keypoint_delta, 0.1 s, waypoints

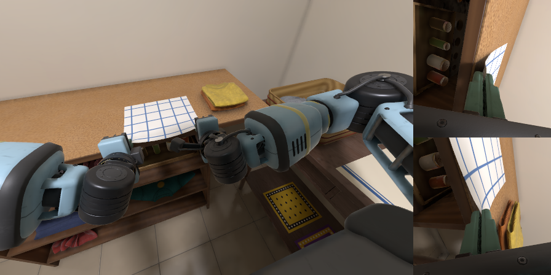R -24 316 361, -30 38 87, -12 -92 36, 2. L -222 319 293, -31 39 87, -13 -92 37, 2. Base. Head -19 45. Camera 1190, 0 70 71, 100 0 0

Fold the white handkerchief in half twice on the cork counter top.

R502481495499494503500502500 L502482495499501500498493503 B500499500 E501500
